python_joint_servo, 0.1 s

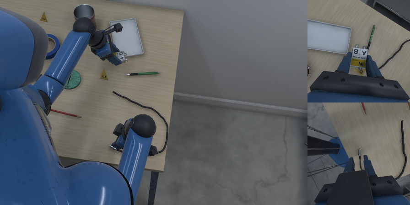R joints -34 -4 108 23 -99 -77, 313 49 104, -17 36 -92, 90 44 0, 30. L joints 25 6 92 22 -82 126, 526 336 87, 39 -22 -89, -48 -88 1, 44. Torso joints 831. Base. Camera 50 -370 1359, 32 32 -89, 76 -65 4
right.servo_j([-0.599, -0.072, 1.882, 0.408, -1.731, -1.346])
right.gripper.move(0.030)
left.servo_j([0.440, 0.110, 1.604, 0.377, -1.439, 2.207])
left.gripper.move(0.044)
torso.move(0.831)
base.move(0.000, 0.000, 0.000)

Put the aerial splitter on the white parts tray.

left.servo_j([0.454, 0.226, 1.446, 0.353, -1.357, 2.282])
left.gripper.move(0.035)
